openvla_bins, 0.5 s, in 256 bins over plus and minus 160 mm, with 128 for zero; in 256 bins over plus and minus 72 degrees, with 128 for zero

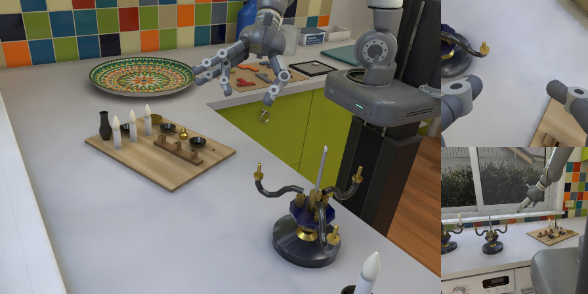R 66 -127 885, -26 94 -23, -97 -24 9, 72, tips 0 -48 176, 30 125 157, 0 47 178, -30 124 158. Camera 609, 5 -86 -50

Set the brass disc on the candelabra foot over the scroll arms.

77 119 206 129 136 129 120 128 128 128 128 128 128 128 128 128 128 128 128
